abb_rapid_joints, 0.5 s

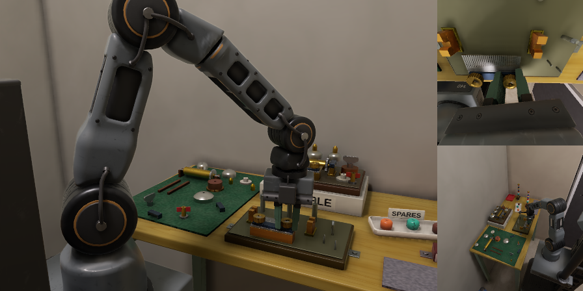R joints 42 10 123 0 47 125, 330 -240 927, 0 0 -100, 23 -97 0, 22. Torso joints 450. Base. Camera -324 -426 1261, 86 45 -25, 46 -89 -1
MoveAbsJ [41.6,9.8,122.8,0.1,47.4,124.8], vmax, fine, tool0;
g_MoveTo 22.3;
Set_torso [449.6];
Set_base [0.0,0.0,0.0];

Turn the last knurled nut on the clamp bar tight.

MoveAbsJ [41.8,9.7,122.8,0.0,47.4,168.5], vmax, fine, tool0;
g_MoveTo 37.3;
Set_base [-0.1,0.0,0.0];
